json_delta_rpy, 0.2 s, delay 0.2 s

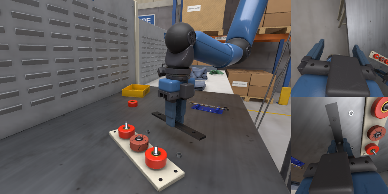R 513 -59 59, 0 0 -100, 96 27 0, 25. L 443 407 284, 45 24 -86, 53 -85 4, 94. Base. Camera 722 308 248, -29 -91 -28, -95 31 0

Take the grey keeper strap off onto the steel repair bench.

{"right": {"position": {"x": 0.0, "y": 0.3, "z": -11.4}, "grip": 0.00}}
